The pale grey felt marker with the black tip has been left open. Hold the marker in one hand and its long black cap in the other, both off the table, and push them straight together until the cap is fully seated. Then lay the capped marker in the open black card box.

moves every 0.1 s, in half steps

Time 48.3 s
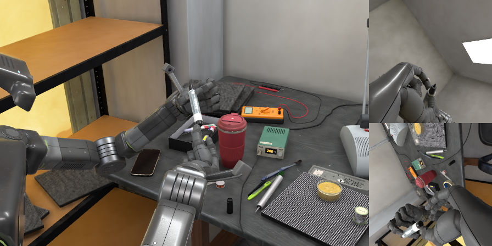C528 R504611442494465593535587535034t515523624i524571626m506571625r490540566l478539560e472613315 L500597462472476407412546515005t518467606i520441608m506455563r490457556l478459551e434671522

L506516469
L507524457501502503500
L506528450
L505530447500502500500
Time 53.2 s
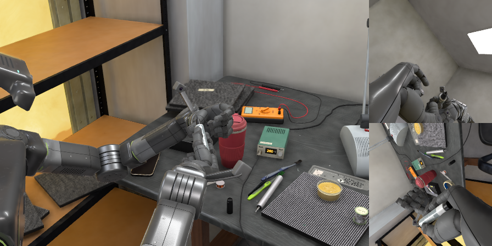C528 R504611442494465593535587535009t515530624i524554626m507553625r490542556l478542551e472612315 L508612454472486405413545519022t517478607i517428607m506456574r490460566l478461559e436673517

Rt502513497m499497499r500501499 L533556482535494488500
L534558476537494487500
L532556475538494490500
L532552475538494490500e521466503
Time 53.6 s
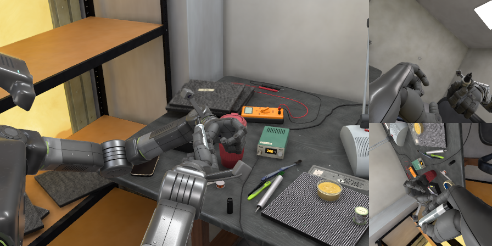C528 R504611442494465593535587535009t515530624i524554626m506553625r490543556l478542551e472612315 L515625450475512404416546528022t517478607i517428607m506456574r490460566l478461559e440668517

L528546478539496488500
L526542479539496488500
L523536480539498488500
L520532481537498487500
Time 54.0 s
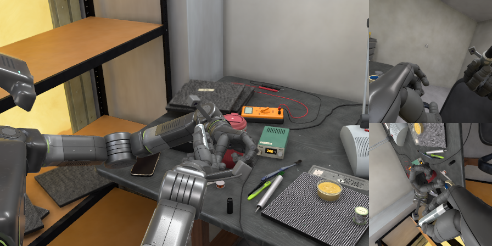C528 R504611442494465593535587535009t515530624i524554626m506553625r490543556l478542551e472612315 L522636446480543412419544540022t517478607i517428607m506456574r490460566l478461559e445660516

L519528485537498487500
L514526489536500489500
L512520494536502489500
L509520500536502486500
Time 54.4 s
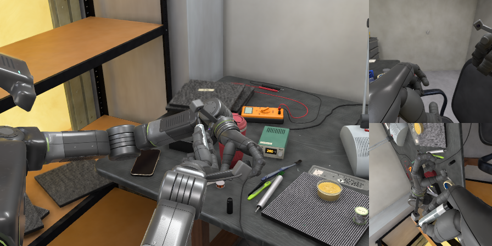C528 R504611442494465593535587535009t515530624i524554626m506553625r490543556l478542551e472612315 L525642444483563424423540549022t517478607i517428607m506456574r490460566l478461559e448654516

L505518503536502486500
L503520508536502486500
L502518514536504484500
L499520521536504484500e503468508
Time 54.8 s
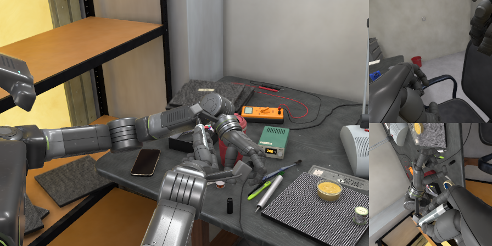C528 R504611442494465593535587535009t515530624i524554626m506553625r490543556l478542551e472612315 L527647446490581442428533560022t517478607i517428607m506456574r490460566l478461559e449648516

L496522527536506484500e497472512
L493524532535506483500e493478514
L493528537535506483500
L493530543533506482500
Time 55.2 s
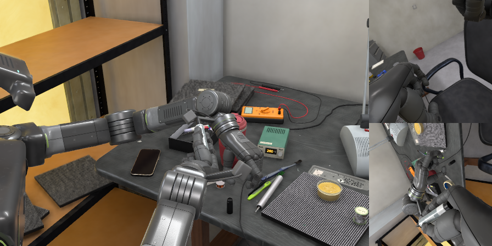C528 R504611442494465593535587535009t515530624i524554626m506553625r490543556l478542551e472612315 L526653453498594465433525570022t517478607i517428607m506456574r490460566l478461559e448644519

L491532547533506482500
L488536552534506481500
L487540558534506481500
L487542565534508481500
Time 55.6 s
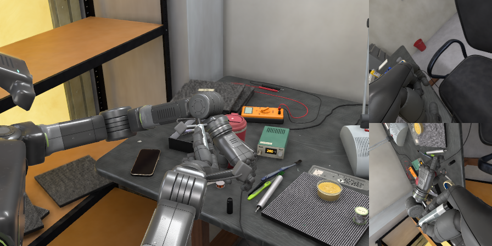C528 R504611442494465593535587535009t515530624i524554626m506553625r490543556l478542551e472612315 L525661464509599487439516578022t517478607i517428607m506456574r490460566l478461559e443644525

L485544568534508481500
L485546568532506480500
L485548568530506479500
Rt501512496i498490496m500498499 L486544562527506482500e462508533
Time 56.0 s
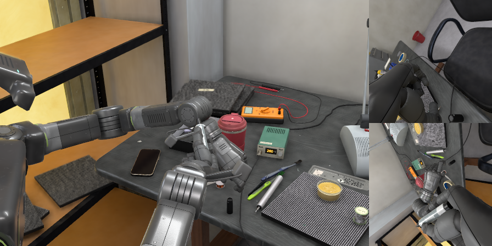C528 R504611442494465593535587535009t515530624i524554626m506553625r490543556l478542551e472612315 L523671479523597509445506583022t517478607i517428607m506456574r490460566l478461559e436646532

L489534550522504486500
L493520532515502492500
L496510518
hold
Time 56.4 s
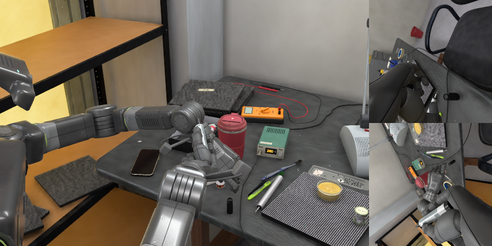C528 R504611442494465593535587535008t514530624i525554626m506554625r490543556l478542551e472612315 L522676487530593519447500585022t517478607i517428607m506456574r490460566l478461559e431647536

L497498501501500498500
hold
hold
hold
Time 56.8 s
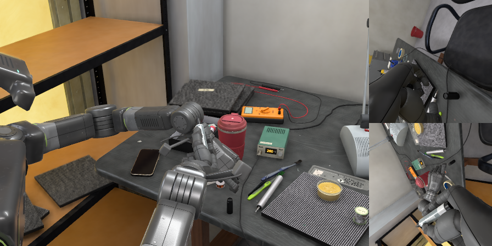C528 R504611442494465593535587535008t514530624i525554626m506554625r490543556l478542551e472612315 L522676487531593519447500585022t517478607i517428607m506456574r490460566l478461559e430647536

L500508500t500499500l501500500
Rt504513497 L502520501t500497499i500503499m500500499r500500499
L505536504t500498500i500502500m500500501r500500501
L506546505m500500501r500500501
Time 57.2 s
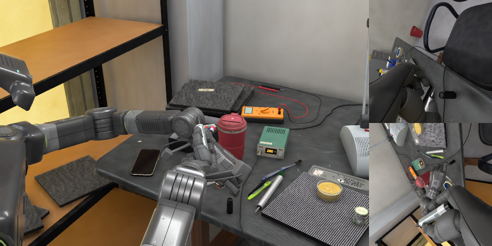C528 R504611442494465593535587535008t514530624i525554626m506554625r490543556l478542551e472612315 L523682488531593519447500585018t517476606i517430607m506456574r490460566l479461559e430649536

L505554504t500495499i500504499m500500498r500500498l500500498
L504552502t500501500i500501500m500500499r500500499l500500501
L502542501t500497499i500504499m500500499r500500499l500500499
L500528500t500501501i500499501m500500501r500500501l500500501
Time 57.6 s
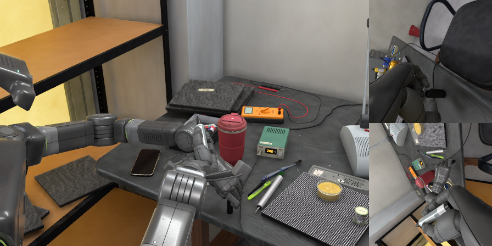C528 R504611442494465593535587535008t514530624i525554626m506554625r490543556l478542551e472612315 L524692489531593519447500585015t517474606i517433607m506456573r490460565l479461559e430654535

L498516499
L498508499m500500501
Lt500501500
hold
Lt500497500i500503500
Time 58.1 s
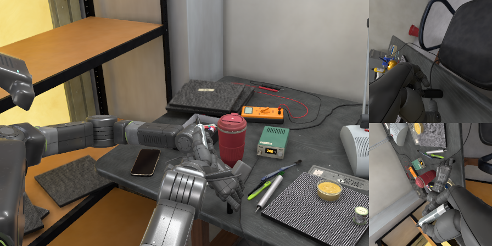C528 R504611442494465593535587535008t514531624i525554626m506554625r490543556l478542551e472612315 L524693488531593519447500585017t517475607i517431608m506457574r490460566l478461559e429655535

Lt500495500i500505500
hold
Lt501497500i501505500
Li501505500
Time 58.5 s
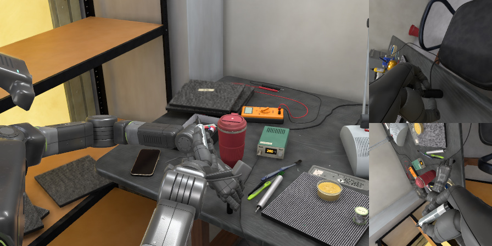C528 R504611442494465593535587535008t514531624i525554626m506554625r490543556l478542551e472612315 L524693488531593519447500585009t517470607i518436608m506457573r490460566l478461559e429655535

Lt500498500i500505500
Lt500498500i499500500
Lt500497500i500498500
Lt500497500
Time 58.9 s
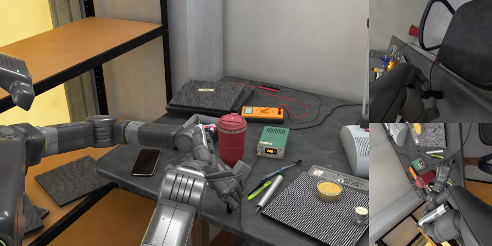C528 R504611442494465593535587535008t514531624i525554626m506554625r490543556l478542551e472612315 L524693488531593519447500585006t518468607i518438608m506457573r490460566l478461559e429655535

Lt500500499i500503499
Lt501497497i501507497m500500498r500500498l500500498
Lt501493496i502510496m500500497r500500497l501500497
Rt504513496i497489496 Lt501493497i502508497m500500497r500500497
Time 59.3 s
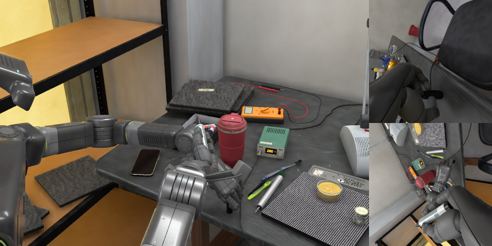C528 R504611442494465593535587535008t514531624i525554626m506554625r490543556l478542551e472612315 L524693488531593519447500585005t518468606i518439607m506456572r490460564l479461558e429655535

Lt500491496i501508496m500500497r500500497l501499497
Li501509496m500500497r500500497
Lm500500497r500500497l500500498
Lm500500497r500500497l500500498
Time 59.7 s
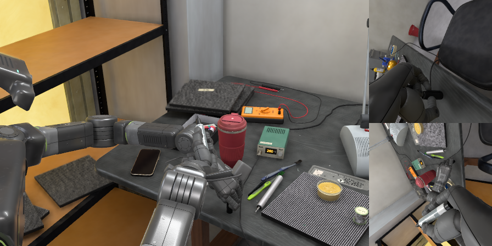C528 R504611442494465593535587535008t515531624i525554626m506554625r490543556l478542551e472612315 L524693488531593519447500585005t518468606i518440608m506456568r490460560l479460555e429655535

hold
Lt501491495m500500497r500499498l500499498
hold
hold
L497496501m500499499r500499499l500499499
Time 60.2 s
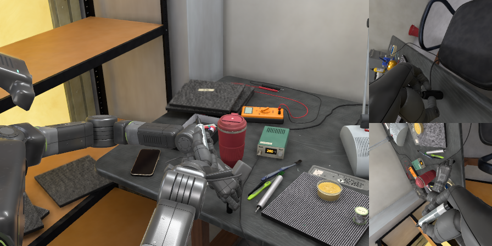C528 R504611442494465593535587535008t515531624i525554626m506554625r490543556l478542551e472612315 L524693488531593519447500585005t518468606i518440608m506456564r490459558l478459552e429655535

R499498497 L497492501
R500498496500502500500 L498480499t500493496i501507496m500499499r499499499l500499499
R502498492499504502500 L496464498t500496498i501505497r499499499
R502500492 L491446496497500501500t500497499i501504498r500499499
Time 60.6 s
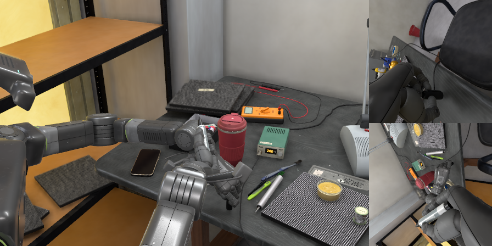C528 R505611441496465594534587534008t515531624i525554626m506554625r490543556l478542551e472612315 L523689488531593519447500585006t518468606i518439608m506455563r490458556l478458551e429654535

R504500491497504501500 L486432491493498501500t500497498e503472508
R504502491498504499500 L481426489486496502500m500500501r500499500e497472512
R504500491500504500500 L477424487479494503500
R504500491499504502500 L472420484471494504500
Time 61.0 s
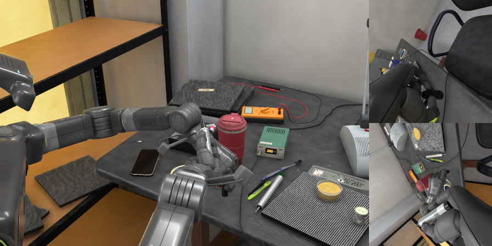C528 R506612439498466594535588533008t515531624i525554626m506554625r490543556l478542551e471611313 L519672485528596507444511582006t518468606i518439608m506455564r490457556l478458551e428648538

R504500491499506502500e494488499 L469418485467492504500
R505500489e491486496 L469414485464490505500
R504500491500504500500e495492497 L471412486463490507500
R505500489499504502500 L473406487463490509500
